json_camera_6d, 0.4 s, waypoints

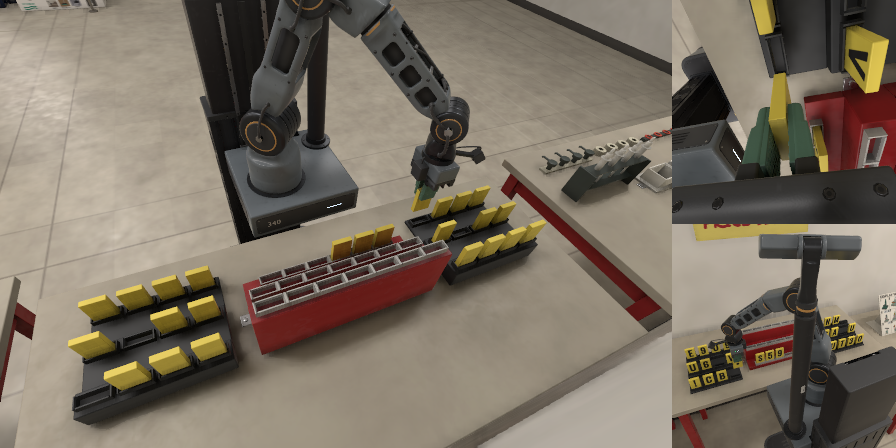R 212 -77 776, -5 65 76, 39 71 -59, 11. Base. Camera 658, 6 -65 -76
{"arm": {"position": [0.212, -0.077, 0.776], "rotation": [0.920, -0.262, 0.291, 0.388, 0.710, -0.588], "gripper": 0.011}, "base": [0.000, 0.000, 0.000]}

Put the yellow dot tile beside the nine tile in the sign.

{"arm": {"position": [0.080, -0.048, 0.689], "rotation": [0.920, -0.258, 0.294, 0.387, 0.712, -0.587], "gripper": 0.000}, "base": [0.000, 0.000, 0.000]}
